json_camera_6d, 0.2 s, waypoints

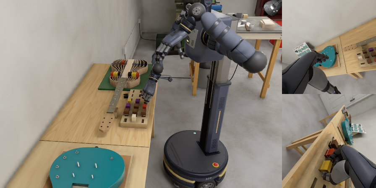R 32 46 1504, -39 76 52, -11 52 -85, 21, tips 15 22 125, 15 71 125, 6 43 74, -10 40 66, -22 39 60. L 130 -161 1056, 3 85 52, 97 -14 18, 96, tips 15 12 123, 21 -106 124, 4 -106 125, -13 -107 122, -28 -104 102. Base. Camera 877, -3 -85 -52
{"right": {"position": [0.032, 0.046, 1.504], "rotation": [0.914, 0.390, 0.116, -0.113, 0.517, -0.848], "gripper": 0.021, "thumb": [0.015, 0.022, 0.125], "index": [0.015, 0.071, 0.125], "middle": [0.006, 0.043, 0.074], "ring": [-0.010, 0.040, 0.066], "little": [-0.022, 0.039, 0.060]}, "left": {"position": [0.130, -0.161, 1.056], "rotation": [-0.227, -0.500, 0.836, 0.973, -0.144, 0.178], "gripper": 0.096, "thumb": [0.015, 0.012, 0.123], "index": [0.021, -0.106, 0.124], "middle": [0.004, -0.106, 0.125], "ring": [-0.013, -0.107, 0.122], "little": [-0.028, -0.104, 0.102]}, "base": [0.000, 0.000, 0.000]}

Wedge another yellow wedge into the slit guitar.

{"right": {"position": [0.032, 0.046, 1.504], "rotation": [0.914, 0.392, 0.108, -0.121, 0.516, -0.848], "gripper": 0.016, "thumb": [0.015, 0.028, 0.125], "index": [0.015, 0.066, 0.125], "middle": [0.006, 0.043, 0.075], "ring": [-0.010, 0.040, 0.067], "little": [-0.021, 0.038, 0.059]}, "left": {"position": [0.129, -0.162, 1.056], "rotation": [-0.227, -0.500, 0.836, 0.973, -0.144, 0.178], "gripper": 0.096, "thumb": [0.015, 0.012, 0.123], "index": [0.021, -0.106, 0.124], "middle": [0.004, -0.106, 0.125], "ring": [-0.013, -0.107, 0.122], "little": [-0.028, -0.104, 0.102]}, "base": [0.000, 0.000, 0.000]}
